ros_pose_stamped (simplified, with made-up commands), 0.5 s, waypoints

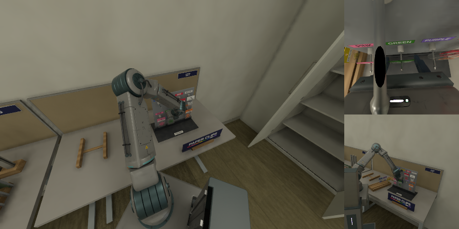R 191 -538 161, 40 -39 -83, -70 -71 -1, 69. Base. Head -69 43. Camera -47 72 788, 26 -69 -68, -94 -35 0
pose: {position: {x: 0.1910, y: -0.5382, z: 0.1610}, orientation: {x: 0.885, y: -0.364, z: 0.272, w: 0.107}}
gripper: {position: 0.0689}
base: {forward: 0.0000, left: 0.0000, turn_left: 0.000}
head: {pan: -1.210, tilt: 0.747}

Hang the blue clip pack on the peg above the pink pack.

pose: {position: {x: 0.1760, y: -0.5232, z: 0.1926}, orientation: {x: 0.886, y: -0.360, z: 0.272, w: 0.105}}
head: {pan: -1.207, tilt: 0.747}
